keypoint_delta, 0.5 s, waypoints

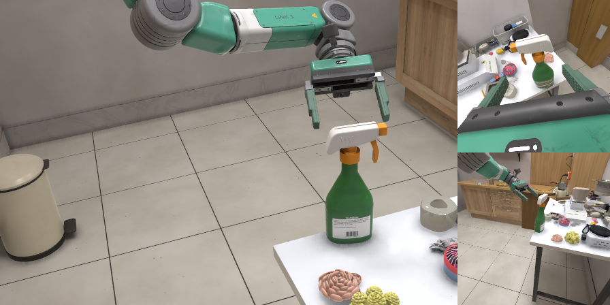R 169 450 860, 1 46 -89, -100 2 0, 110. Camera 648, -5 50 86, 99 10 0

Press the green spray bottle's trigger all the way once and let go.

R501495504499501500499501500
